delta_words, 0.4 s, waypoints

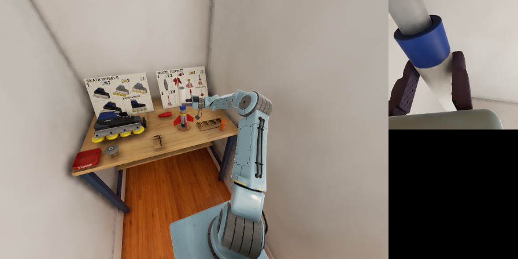R -65 417 688, -100 1 -6, 6 -1 -100, 40. Camera 617, 0 67 74, 100 0 0

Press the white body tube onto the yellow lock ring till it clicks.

R down 4 close 10
